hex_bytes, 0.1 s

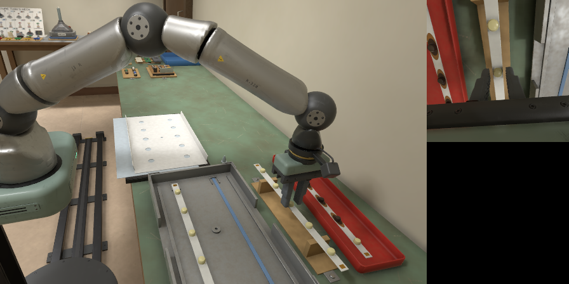R 210 415 494, 0 100 0, -94 0 -33, 24. Base. Camera 461, 3 48 88, 100 -6 0

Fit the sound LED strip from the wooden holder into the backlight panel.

800800800800800800C72800800800
